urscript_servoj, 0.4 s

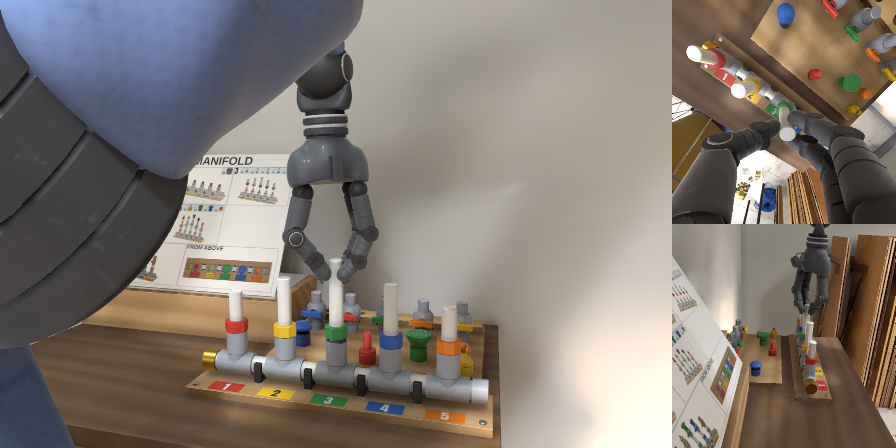R joints 140 28 -124 130 -59 26 -131, 567 -105 1012, 4 -3 -100, 74 -67 5, 4, tips 0 -15 176, 15 14 178, -15 11 178. Torso joints 568. Camera -35 -471 1168, 85 51 -14, 51 -86 -1
servoj([2.4384, 0.4807, -2.1613, 2.2774, -1.0239, 0.4568, -2.2851])
rq_move(248)
set_thumb([0.000, -0.015, 0.176])
set_index([0.015, 0.014, 0.178])
set_middle([-0.015, 0.011, 0.178])
set_torso([0.568])

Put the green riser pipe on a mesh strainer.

servoj([2.3990, 0.5023, -2.1301, 2.2531, -1.0551, 0.4779, -1.5413])
rq_move(255)
set_thumb([0.000, 0.003, 0.168])
set_index([0.015, -0.001, 0.172])
set_middle([-0.015, -0.003, 0.172])
